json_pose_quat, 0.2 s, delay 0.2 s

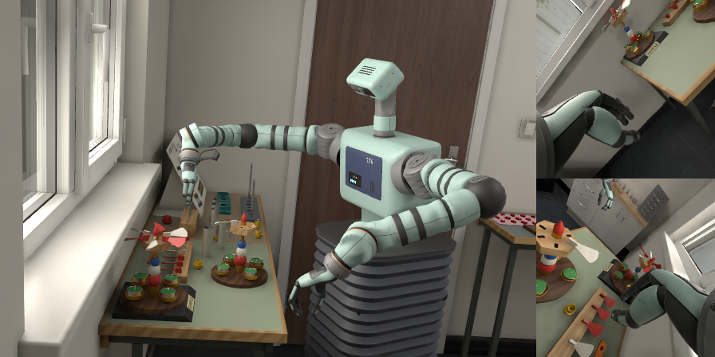R 592 -184 212, 0 1 -100, 45 89 1, 10, tips 12 23 104, 13 55 105, 5 36 62. L 499 377 113, 0 0 -100, -91 42 0, 19, tips 13 -24 105, 20 -55 105, 5 -55 105. Base. Camera 1143 1347 689, -46 -86 -23, -89 45 9
{"right": {"position": [0.592, -0.184, 0.212], "rotation": [0.001, -0.233, -0.972, -0.003], "gripper": 0.010, "thumb": [0.012, 0.023, 0.104], "index": [0.013, 0.055, 0.105], "middle": [0.005, 0.036, 0.062]}, "left": {"position": [0.499, 0.377, 0.113], "rotation": [0.003, -0.536, 0.844, 0.001], "gripper": 0.019, "thumb": [0.013, -0.024, 0.105], "index": [0.020, -0.055, 0.105], "middle": [0.005, -0.055, 0.105]}, "base": [0.000, 0.000, 0.000]}

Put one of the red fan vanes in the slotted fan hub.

{"right": {"position": [0.604, -0.183, 0.121], "rotation": [-0.003, -0.237, -0.971, -0.017], "thumb": [0.013, 0.023, 0.104], "index": [0.012, 0.055, 0.105], "middle": [0.005, 0.036, 0.063]}, "left": {"rotation": [0.002, -0.535, 0.845, 0.001], "index": [0.020, -0.055, 0.106]}}
